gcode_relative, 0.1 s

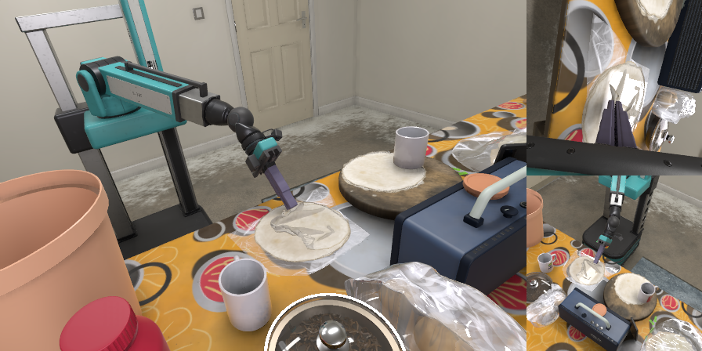R 760 298 781, 74 7 -67, 67 6 74, 2. Camera 1330 -21 1246, -79 35 -50, 47 87 -12

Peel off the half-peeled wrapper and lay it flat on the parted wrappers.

G91 G1 X-5.2 Y-0.1 Z2.0 A0.1 B-0.6 C-0.4 S0.0
